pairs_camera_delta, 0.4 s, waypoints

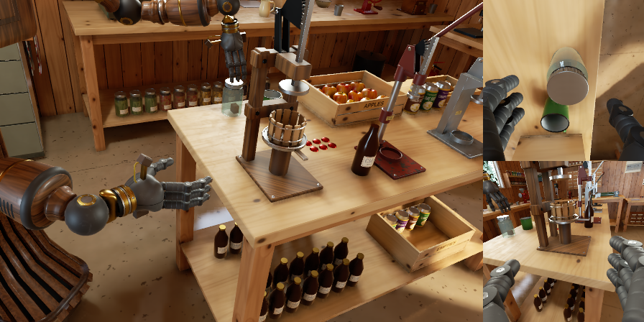R -128 33 858, 67 -28 68, 72 45 -52, 111, tips 0 -65 145, 23 64 147, 0 64 147, -23 64 147. L -31 -331 1390, 5 80 60, -30 -57 77, 106, tips 0 65 145, 23 -62 146, 0 -59 147, -23 -58 147. Camera 694, 10 -82 -56

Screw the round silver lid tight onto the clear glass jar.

R: position x=+0 y=-2 z=+2 rotation rx=-0.2 ry=-0.1 rz=-0.5 grip=+1 thumb thumb_x=+0 thumb_y=+0 thumb_z=+0 index index_x=+0 index_y=-2 index_z=+0 middle middle_x=+0 middle_y=-1 middle_z=+0 ring ring_x=+0 ring_y=-1 ring_z=+0 | L: position x=-27 y=-26 z=-27 rotation rx=+5.0 ry=+9.2 rz=-12.8 grip=-1 thumb thumb_x=+0 thumb_y=-3 thumb_z=+0 index index_x=+0 index_y=+1 index_z=+0 middle middle_x=+0 middle_y=-1 middle_z=+0 ring ring_x=+0 ring_y=-2 ring_z=+0
